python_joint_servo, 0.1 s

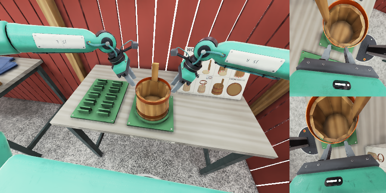R joints 100 38 -96 105 -74 68 -24, 559 -69 1008, 0 37 -93, 100 -1 -1, 44. L joints 116 46 -115 110 -64 56 -27, 558 135 1024, 7 -43 -90, -99 -15 0, 44. Torso joints 599. Base. Camera 131 12 1389, 66 10 -74, 15 -99 0
right.servo_j([1.738, 0.655, -1.674, 1.833, -1.284, 1.193, -0.423])
right.gripper.move(0.044)
left.servo_j([2.017, 0.803, -1.999, 1.920, -1.117, 0.969, -0.472])
left.gripper.move(0.044)
torso.move(0.599)
base.move(0.000, 0.000, 0.000)

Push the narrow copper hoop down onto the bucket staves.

right.servo_j([1.737, 0.655, -1.674, 1.833, -1.285, 1.192, -0.423])
left.servo_j([1.990, 0.766, -1.980, 1.879, -1.091, 1.055, -0.620])
